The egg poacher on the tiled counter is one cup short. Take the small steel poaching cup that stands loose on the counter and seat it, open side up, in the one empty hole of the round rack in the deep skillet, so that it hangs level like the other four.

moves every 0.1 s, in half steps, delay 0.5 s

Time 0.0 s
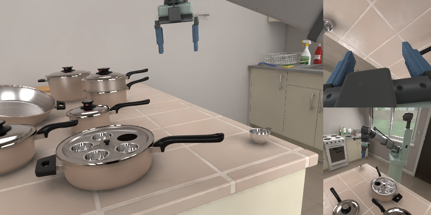C514 R513507436504599513402501517094e526460411

hold
R512506498500504504500
R529514497500512511500
R548526493499524519500
R559534492498536525500
R569540489497544529500
R574546489494548530500
R574550489490550530500
R575552489489552528500
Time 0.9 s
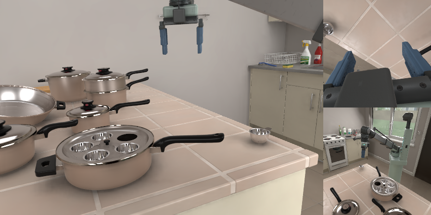C514 R517509435500599513403497523094e530461410

R577554490488552525500
R578560488486554524500
R578564488483554521500
R575566489482552519500
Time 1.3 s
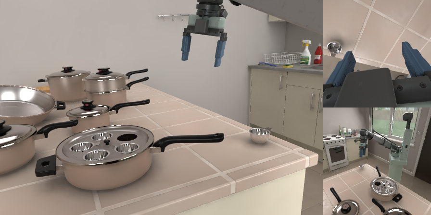C514 R531517433483598513417479552094e551470407

R577568490480554518500
R577572490481554516500
R573576490480554513500
R566580492478554511500
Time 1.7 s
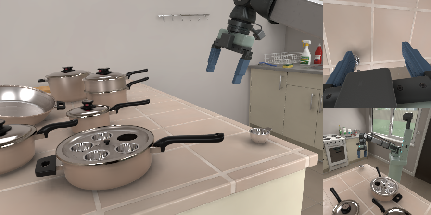C514 R547529431470595512448473581094e573483404

R556582494477552508500
R545582496480548507500
R526574500484538507500
R508560501490526504500
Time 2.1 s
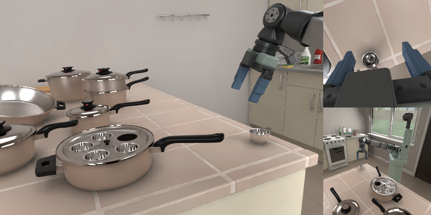C514 R565546428463592512491483598094e596501400

R499538502493514501500
R497516501
hold
hold
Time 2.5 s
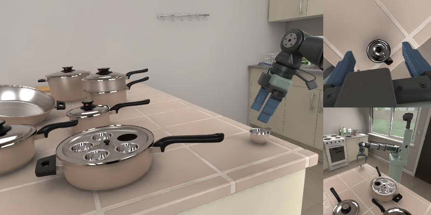C514 R573560427461591512521496598094e604513398

R500502500501500498491
R495512502
R490520503502500501482
R490522504
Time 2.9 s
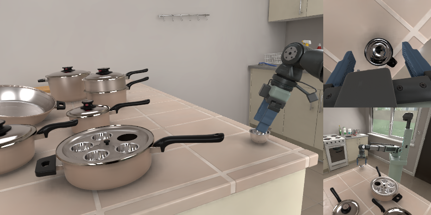C514 R574567428461591512530501595094e605520398

R493520501
R495512502
hold
hold
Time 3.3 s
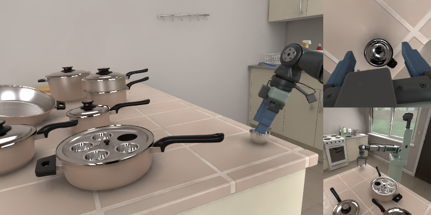C514 R573568428462592512530500595088e604521398

R500500500500500500478
hold
hold
hold
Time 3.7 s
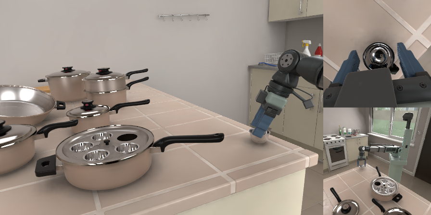C514 R572572429461591513530500595076e603524399

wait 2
R496490499
R488472497
R472458495500504500490
R455454495500512500500
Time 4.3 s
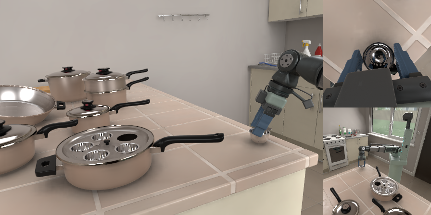C514 R572572429461591513530500595061e603524399

R440456493500522500500
R436462494500530500500
R436468492500532500500
R445474493500530500500
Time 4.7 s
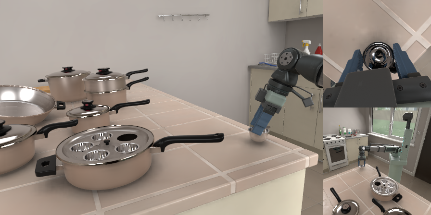C514 R570568428461591513530500595061e601520398

R459484494500522500500
R479494498
hold
hold
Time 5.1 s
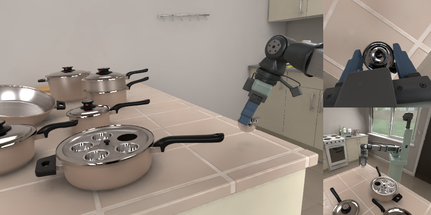C514 R560560427464591518543500590061e591514395

hold
R480492496500508500500
R455484493500518500500
R435478491500528500500
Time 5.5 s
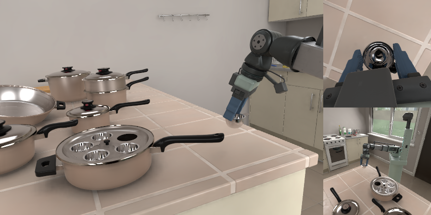C514 R551557426467592523557499582061e582511392

R430478491500534500500
R425480489500538500500
R425482489499538502500
R423484488499538502500
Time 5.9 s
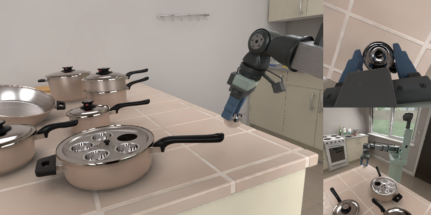C514 R547555425468592525561499579061e577510390

R423484488500540500500
R425486487500538500500
R424488487500540500500
R425490487500538500500
